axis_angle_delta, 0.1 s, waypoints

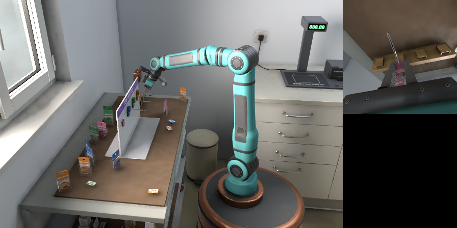R 692 -244 895, 44 4 -90, -9 100 0, 21. Camera 76 1535 1768, 21 -85 -48, -97 -24 -1

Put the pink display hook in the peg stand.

position: 0.0 0.0 1.9; rotation: 0.36 -0.63 0.69 0.5; gripper: 0.0
